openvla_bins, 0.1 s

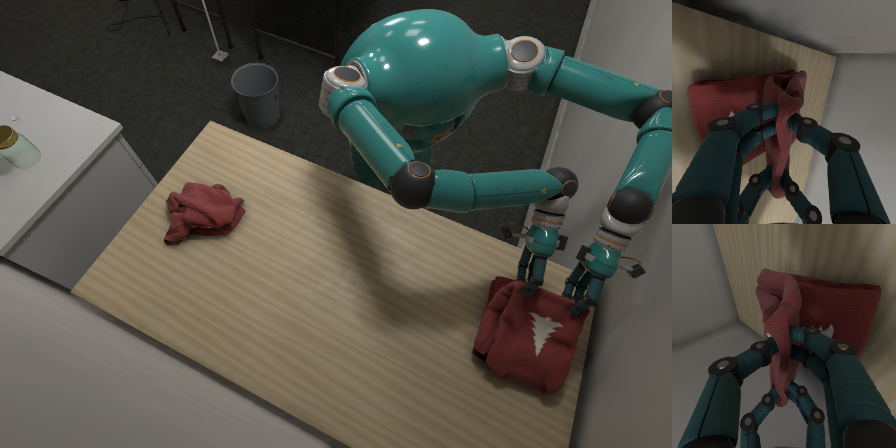R 423 143 852, -11 95 29, 25 -26 93, 4, tips 0 -11 144, 12 10 146, -12 10 146. L 513 179 830, -27 91 32, -26 25 -93, 4, tips 0 10 144, 12 -11 145, -12 -11 145. Base. Camera 950, 1 -44 -90

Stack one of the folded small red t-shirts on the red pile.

129 126 133 129 128 128 0 128 128 128 128 128 128 128 128 128 130 126 133 129 128 128 0 128 128 128 128 128 128 128 128 128 128 128 128
